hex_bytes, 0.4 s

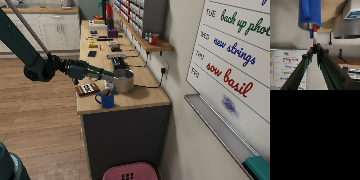R -125 491 891, 96 28 7, -7 0 100, 15. Camera 676, 3 54 84, 100 -5 0

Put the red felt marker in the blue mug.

A21802863800800800FFF
